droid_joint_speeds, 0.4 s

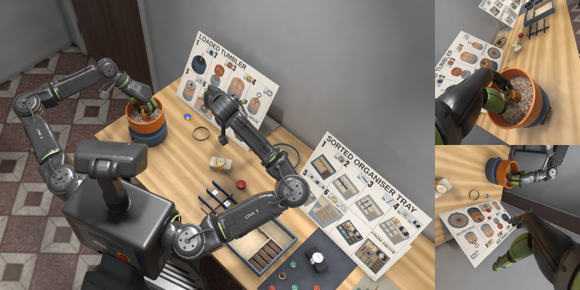R joints 114 43 -73 109 88 -74 -46, 498 -112 358, 82 -17 -55, -1 95 -31, 96, tips 15 -12 123, 21 106 124, 4 106 125, -13 107 122, -28 104 102. L joints 102 61 -96 95 124 -65 -48, 477 226 143, 2 -4 -100, -23 97 -5, 21, tips 15 -29 124, 24 -65 126, 6 -66 125, -10 -42 57, -22 -42 51. Torso joints 317. Base. Camera -410 -533 1522, 51 26 -82, 44 -90 -1

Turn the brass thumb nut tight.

[0.00, 0.00, 0.00, -0.01, 0.00, 0.00, -0.01, 0.00, 0.000, 0.000, 0.000, 0.000, 0.000, 0.000, 0.000, 0.000, 0.000, 0.000, 0.000, 0.000, 0.000, 0.000, 0.000, 0.35, 0.22, -0.35, 0.64, -1.00, 0.56, 1.90, 0.68, 0.000, 0.020, 0.001, 0.000, -0.018, 0.001, 0.000, -0.014, 0.001, 0.000, 0.002, -0.001, 0.000, 0.000, 0.000, -0.001, 0.000, 0.000, 0.000]
